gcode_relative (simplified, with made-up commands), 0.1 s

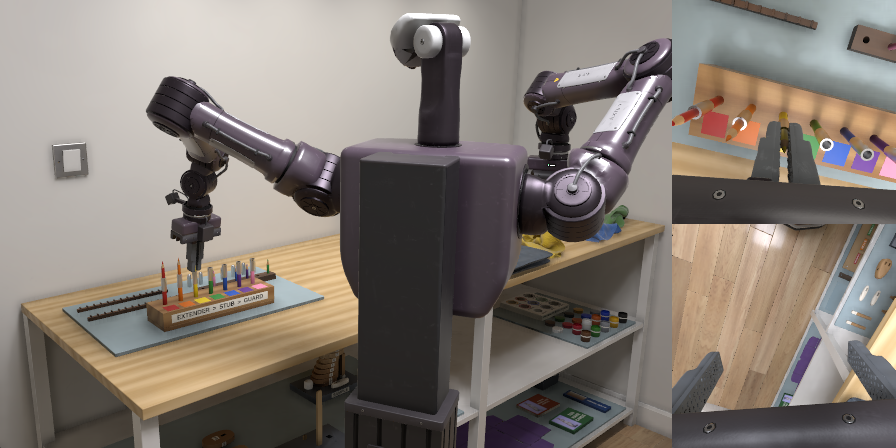R 490 -148 279, 0 0 -100, 0 100 0, 110. L 203 621 133, 4 15 -99, 95 -31 0, 6. Base. Camera -1082 -291 621, 89 38 -24, 39 -92 0

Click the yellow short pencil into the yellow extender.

T1 G91 G1 X-0.3 Y-0.5 Z0.1
T2 G91 G1 X-0.2 Y-0.4 Z0.3 A0.0 B0.0 C0.0 S20.1
